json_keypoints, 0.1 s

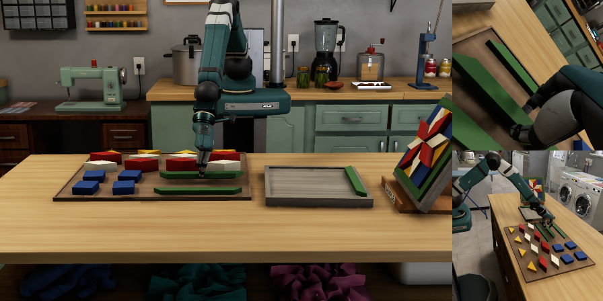R 670 -161 43, -1 -16 -99, 100 -6 0, 9, tips 16 30 124, 15 64 125, 7 44 66. Base. Camera 2085 -188 506, -96 7 -27, 7 100 -1
{"arm": {"points": [671.4, -141.7, 161.1, 655.9, -159.7, 42.6, 684.7, -161.4, 42.6], "thumb": [15.7, 30.4, 124.3], "index": [15.2, 64.3, 125.3], "middle": [6.9, 44.2, 65.6]}, "base": [0.0, 0.0, 0.000]}

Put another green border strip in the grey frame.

{"arm": {"points": [681.2, -106.5, 183.7, 672.4, -127.6, 65.5, 692.4, -127.2, 65.6], "thumb": [16.3, 36.6, 122.9], "index": [16.5, 57.5, 123.3], "middle": [6.9, 44.6, 64.9]}}
